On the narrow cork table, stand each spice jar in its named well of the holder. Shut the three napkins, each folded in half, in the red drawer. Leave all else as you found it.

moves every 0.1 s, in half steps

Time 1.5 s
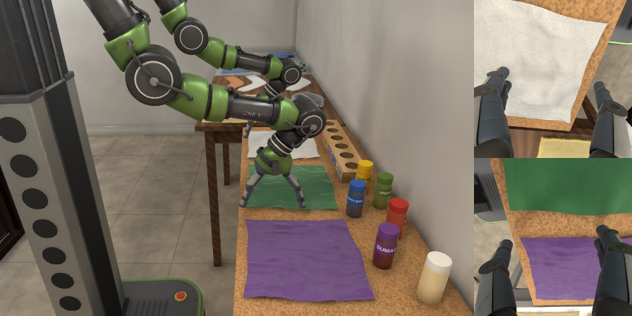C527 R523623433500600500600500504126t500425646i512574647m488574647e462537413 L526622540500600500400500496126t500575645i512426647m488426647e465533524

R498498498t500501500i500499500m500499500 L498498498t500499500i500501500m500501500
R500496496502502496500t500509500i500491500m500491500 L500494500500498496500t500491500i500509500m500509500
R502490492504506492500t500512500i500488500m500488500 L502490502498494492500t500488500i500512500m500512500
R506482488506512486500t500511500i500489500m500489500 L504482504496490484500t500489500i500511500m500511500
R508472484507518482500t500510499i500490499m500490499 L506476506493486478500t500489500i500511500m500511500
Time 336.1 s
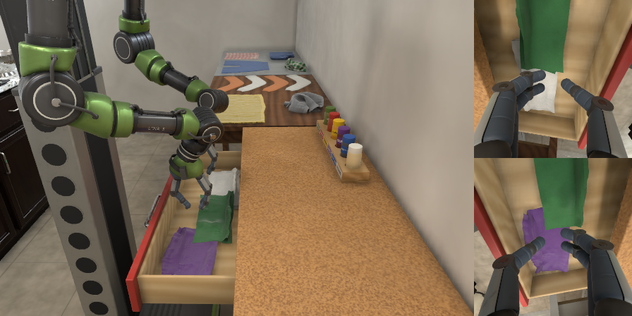C527 R470634448510599500599490498024t500479646i512520647m488520647e417543403 L471634497510599500401510502024t500521646i512480647m488480646e417543540

hold
hold
hold
R497502490500500502500
R496504482
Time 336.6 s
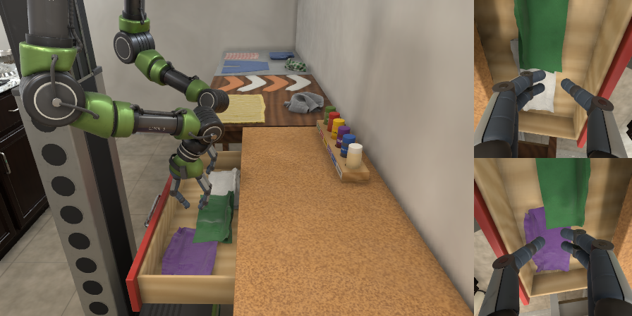C527 R470634448509600500600491498024t500479646i512520647m488520647e417543404 L471634497509600500400509502024t500521646i512480647m488480646e417543540

R493508471
R493510465500500502500
R492514459500500504500
R492516457
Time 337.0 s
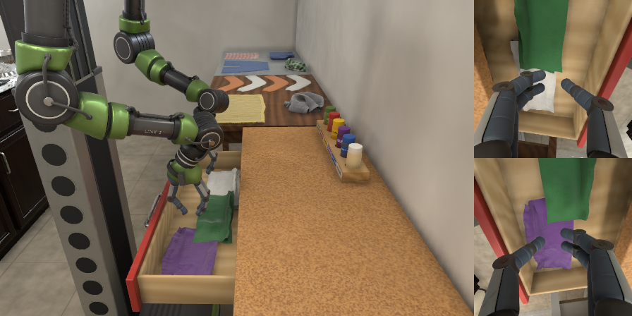C527 R469636442507600500600493498024t500479646i512520647m488520647e414543404 L471634497509600500400509502024t500521646i512480647m488480646e417543540

R493522452500500504500
R491528451498500504500
R491532449498500504500
R491536451498500504500
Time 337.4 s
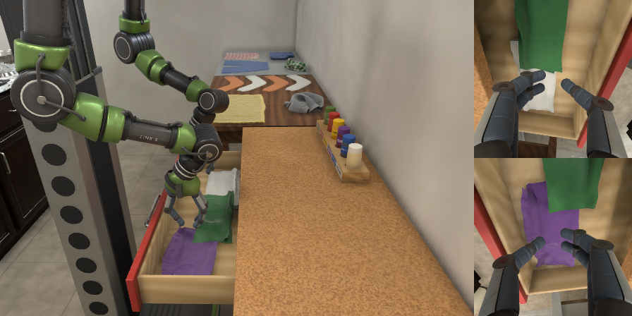C527 R468641434505600500600495498024t500479646i512520647m488520647e412543407 L471634497509600500400509502024t500521646i512480647m488480646e417543540

R492538455
R492538459500500504500
R490538463
R493538469
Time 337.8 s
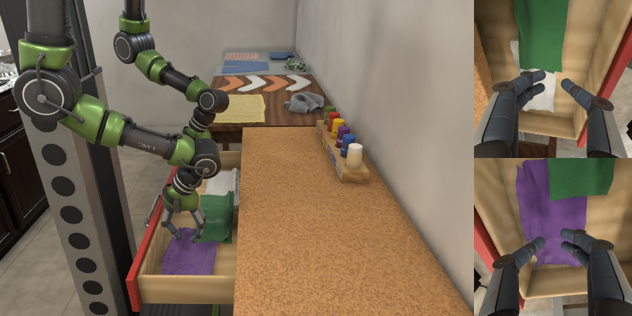C527 R466647427503600500600497498024t500479646i512520647m488520647e412543410 L471634497509600500400509502024t500521646i512480647m488480646e417543540

R494540476498500502500
R494540482
R497538490
R499536494
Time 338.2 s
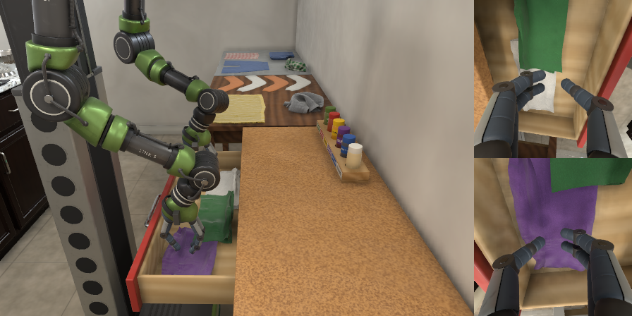C527 R466653425502600500600498498024t500479646i512520647m488520647e415544412 L471634497509600500400509502024t500521646i512480647m488480646e417543540

R500532498
R498530498
R500526500
R500524500
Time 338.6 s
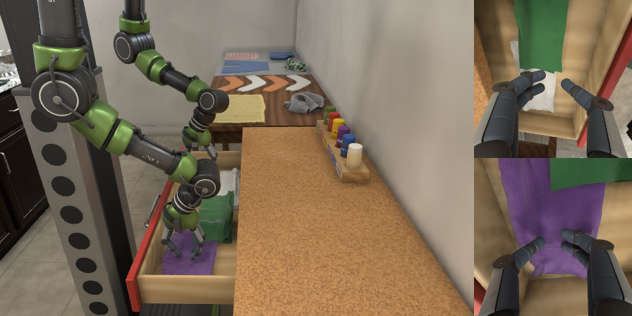C527 R466658424502600500600498498024t500479646i512520647m488520647e419544413 L471634497509600500400509502024t500521646i512480647m488480646e417543540

R500520500
R500516500
R500512500
R500510500
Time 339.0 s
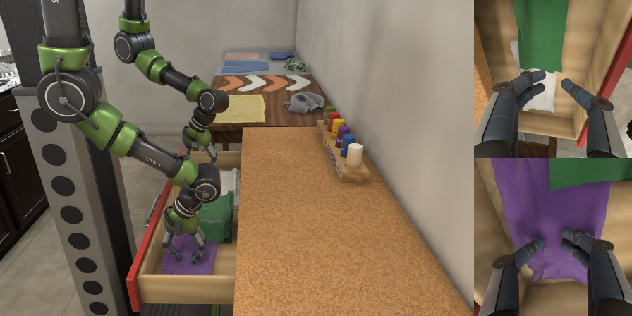C527 R466661424502600500600498498024t500479646i512520647m488520647e421545414 L471634497509600500400509502024t500521646i512480647m488480646e417543540

R502506500
R508502501
R514502501
R520502500
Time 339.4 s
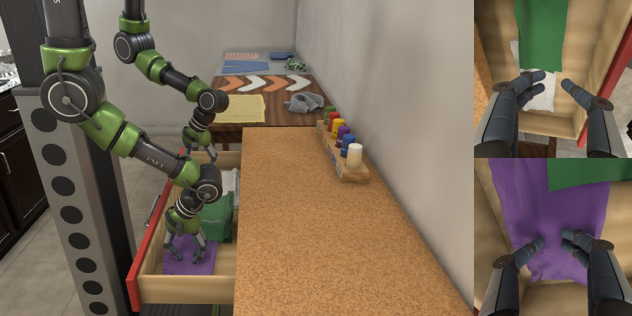C527 R467661425502600500600498498024t500479646i512520647m488520647e422545414 L471634497509600500400509502024t500521646i512480647m488480646e417543540

R524502500
R526502498
R526502498
R524502498
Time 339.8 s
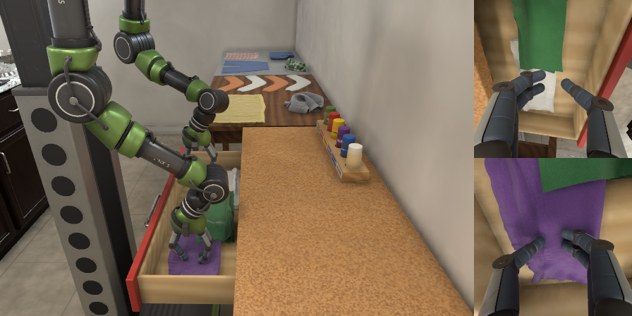C527 R471661424501600500600499498024t500479646i512520647m488520647e426545415 L471634497509600500400509502024t500521646i512480647m488480646e417543540

R522502500
R520502500
R518502500
R516500498
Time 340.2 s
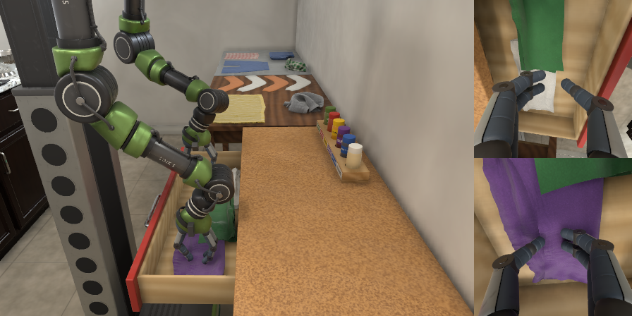C527 R474661424501600500600499498024t500479646i512520647m488520647e429546415 L471634497509600500400509502024t500521646i512480647m488480646e417543540

R510494499
R504486500
R496474500
R488464501
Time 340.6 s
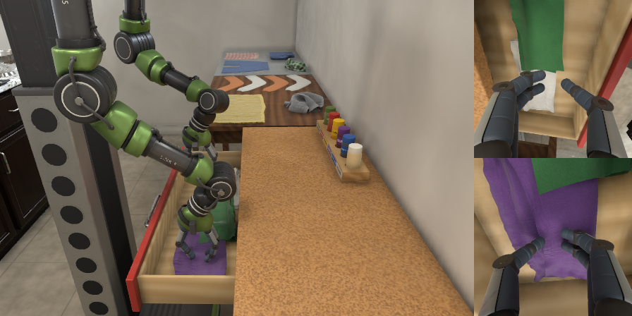C527 R475659424502600500600498498024t500479646i512520647m488520647e428546415 L471634497509600500400509502024t500521646i512480647m488480646e417543540

R476462500
R466466501
R460474500
R460482500
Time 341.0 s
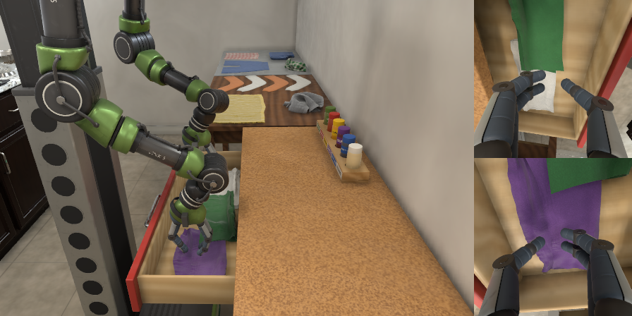C527 R469653424502600500600498498024t500479646i512520647m488520647e418544413 L471634497509600500400509502024t500521646i512480647m488480646e417543540

R464488499
R472494501
R482496502
hold
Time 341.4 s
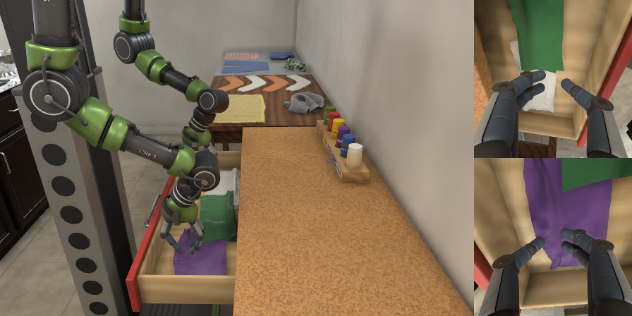C527 R466652425502600500600498498024t500479646i512520647m488520647e415544412 L471634497509600500400509502024t500521646i512480647m488480646e417543540

hold
R498500500
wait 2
R498504502t500494500i500506500m500507500
R495508507
R493514511t500494500
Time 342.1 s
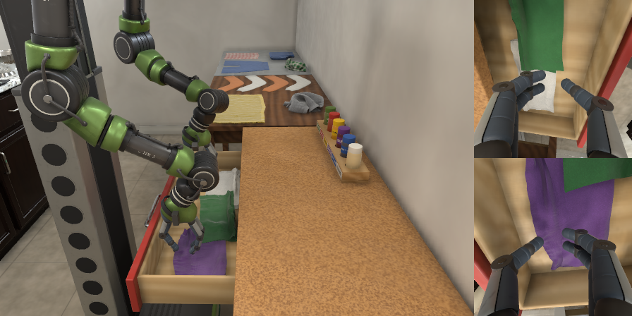C527 R465653425502600500600498498032t500475646i512524647m488524647e415544412 L471634497509600500400509502024t500521646i512480647m488480646e417543540

R491518511i500503500
R493522511
R495522509
R496522504
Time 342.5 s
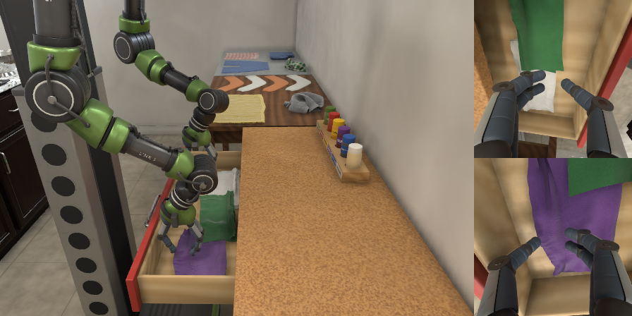C527 R464656427502600500600498498037t500472646i512526647m488527647e417544412 L471634497509600500400509502024t500521646i512480647m488480646e417543540

R498520502
R500518502
R500518500
R500514500
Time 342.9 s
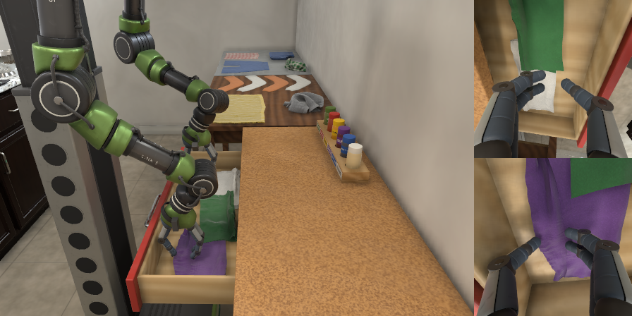C527 R464659427502600500600498498037t500472646i512526647m488527647e419544412 L471634497509600500400509502024t500521646i512480647m488480646e417543540

R498512500
R500508500
R500508500
hold
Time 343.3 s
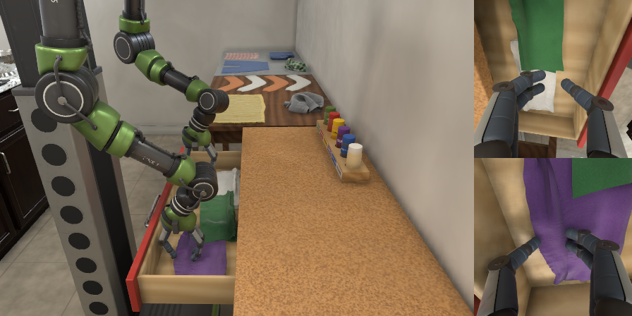C527 R464661427502600500600498498037t500472646i512526647m488527647e421545413 L471634497509600500400509502024t500521646i512480647m488480646e417543540

hold
hold
Rt500504500i500496500m500496500
Rt500505500i500495500m500495500
Ri500495500
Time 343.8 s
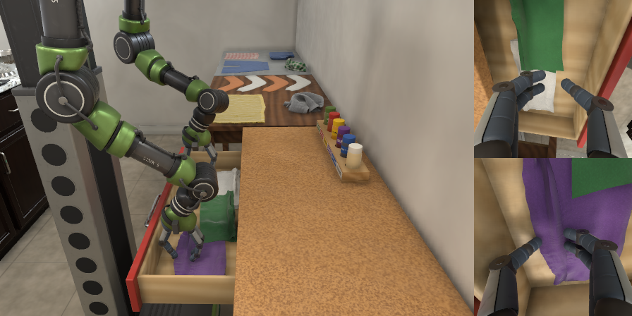C527 R464661427502600500600498498032t500475646i512523647m488523647e421545413 L471634497509600500400509502024t500521646i512480647m488480646e417543540

Rt500505500i500495500m500495500
Rt500505500i500495500m500495500
Rt500505500i500495500m500495500
Rt500505500i500495500m500495500
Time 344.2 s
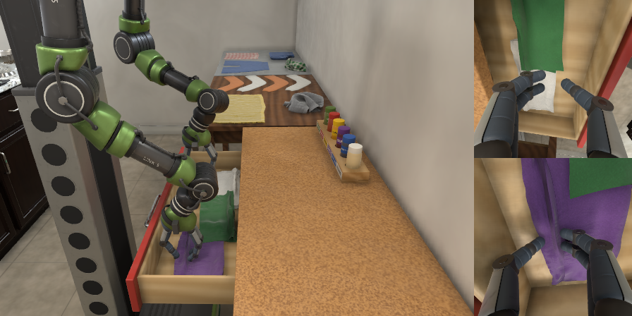C527 R464661427502600500600498498022t500479646i512518647m488518647e421545413 L471634497509600500400509502024t500521646i512480647m488480646e417543540

Rt500505500i500495500m500495500
Rt500505500i500495500m500495500
Rt500505500i500495500m500495500
Rt500505500i500495500m500495500
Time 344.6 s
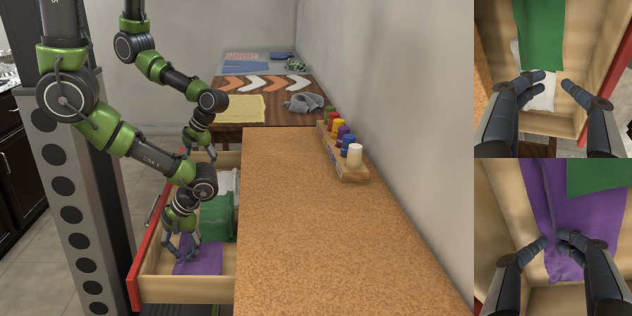C527 R464661427502600500600498498012t500484646i512513647m488513647e421545413 L471634497509600500400509502024t500521646i512480647m488480646e417543540

Rt500505500i500495500m500495500
Rt500505500i500495500m500495500
Rt500506500i500495500m500495500
Rt500506500i500495500m500495500
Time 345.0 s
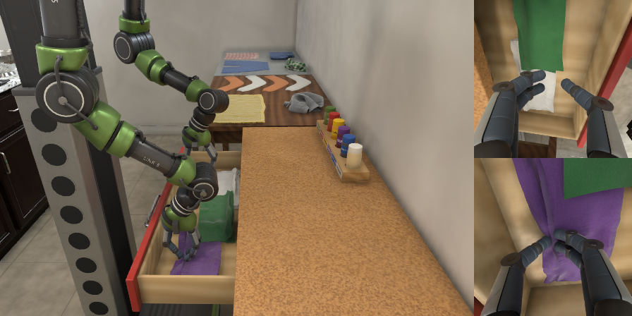C527 R464661427502600500600498498002t500490646i512509647m488508647e421545413 L471634497509600500400509502024t500521646i512480647m488480646e417543540

Rt500506500i500494500m500495500
Rt500506500i500494500m500495500
Rt500506499i500498499m500494499
R496504500t500504498i500496498m500496498
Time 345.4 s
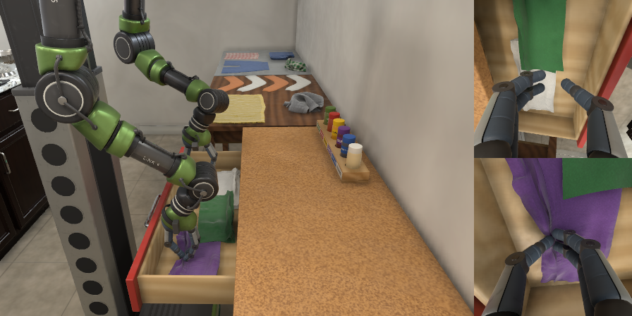C527 R464661427502600500600498498000t500493647i512508648m488506648e420545413 L471634497509600500400509502024t500521646i512480647m488480646e417543540

Rt500508496i500492497m500493497
Rt500508496
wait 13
Rt500505497i500496498m500495498
Rt500496499i500505499m500505499
Rt500485500i500515500m500516500
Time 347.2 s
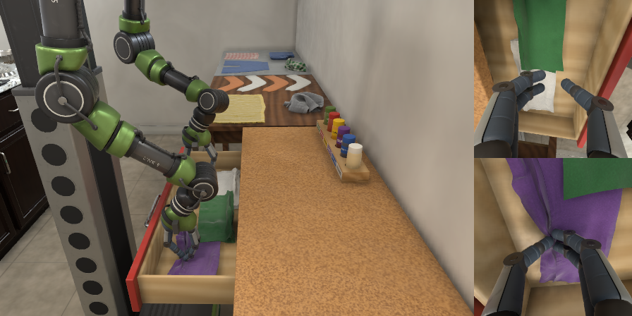C527 R464661427502600500600498498000t500492645i512507646m488507646e420545413 L471634497509600500400509502024t500521646i512480647m488480646e417543540

Rt500481500i500518500m500519500
R500500500t500483500i500519500m500520500
Rt500487500i500515500m500515500
Rt500491500i500511500m500511500
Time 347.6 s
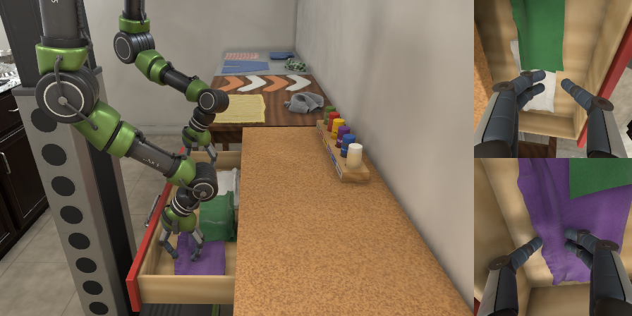C527 R464661427502600500600498498037t500473645i512527646m488527646e420545413 L471634497509600500400509502024t500521646i512480647m488480646e417543540

Rt500494500i500507500m500505500
Rm500499500
Ri500501500m500496500
Rt500500501i500498500m500495500
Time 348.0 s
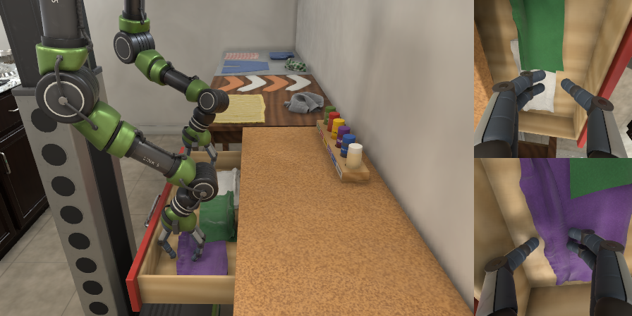C527 R464661427502600500600498498043t500469645i512531646m488528646e421545413 L471634497509600500400509502024t500521646i512480647m488480646e417543540

Rt500501500i500495500m500496500
Rt500502500i500495500m500497500
Rt500503500i500496500
Rt500504500
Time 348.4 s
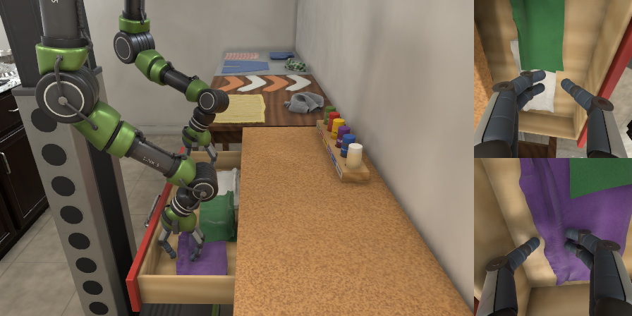C527 R464661427502600500600498498038t500471645i512526646m488525646e421545413 L471634497509600500400509502024t500521646i512480647m488480646e417543540

hold
Rt500503500
Rt500503500m500501500
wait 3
R500498500t500505500i500496500m500496500 L499500492t500497499i500502500m500501500
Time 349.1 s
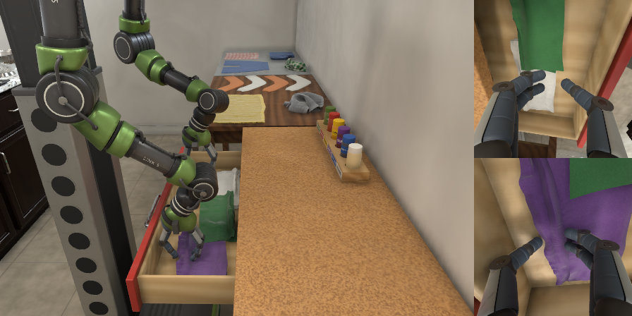C527 R464661427502600500600498498033t500475645i512526646m488525646e421545413 L471634497509600500400509502024t500521646i512480647m488480646e417543540

R500492500 L498500480500500502500t500494498i500504499m500504499
R498486500i500496500m500496500 L499502466t500498500i500501500m500501500
R498480498t500503500i500496500m500496500 L498502454t500496499i500504499m500503499
R498476496i500496500m500496500 L497506444500500502500t500502501i500499501m500500501
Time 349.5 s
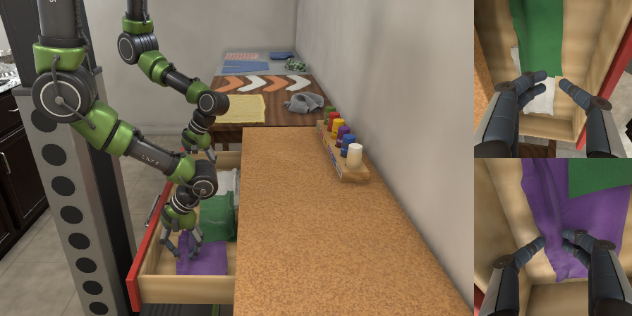C527 R464659427502600500600498498023t500480645i512521646m488520646e419544412 L471635492509600500400509502017t500517645i512483646m488482646e420543540

R499472492t500503500i500499500m500499500 L494508438
R500474484t500501500i500498500m500498500 L496512434t500502501
R502476476t500502500 L494514432498500504500i500499500
R503480470t500499500 L494516432
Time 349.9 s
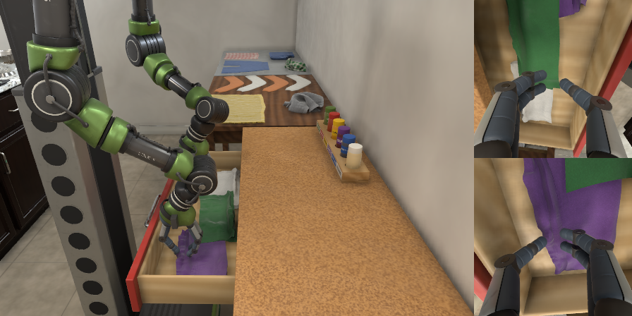C527 R464655424502600500600498498019t500482645i512519646m488518646e416544412 L470637482507600500400507502020t500519646i512482647m488482647e426545537

R503484466 L494516432498500504500
R503488464 L492518434
R504492461 L492520434500500504500
R502496462 L490524437500500504500
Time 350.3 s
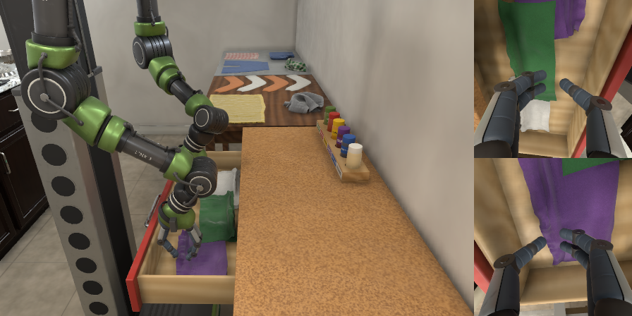C527 R465653418502600500600498498020t500481645i512518646m488518646e414543415 L469640471506600500400506502020t500519646i512482647m488482647e433546532

R502498462 L490528439499500506500
R502500462 L488532441499500506500
R503500464 L489536443
R503500466 L489536445498500504500
